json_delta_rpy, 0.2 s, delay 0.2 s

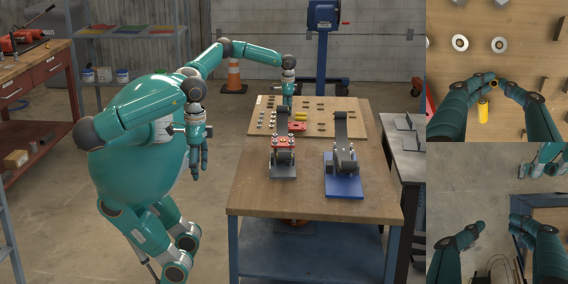R 266 -460 233, 0 0 -100, 0 100 0, 40, tips 0 -29 145, 12 28 146, -12 28 146. L 483 539 29, 0 0 -100, 1 100 0, 6, tips 0 10 145, 12 -11 146, -12 -16 147. Base. Camera 542 -1691 886, -17 90 -41, 99 17 -4

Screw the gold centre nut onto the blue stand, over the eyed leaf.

{"left": {"position": {"x": 0.5, "y": -0.2, "z": 31.7}, "grip": 0.00}}
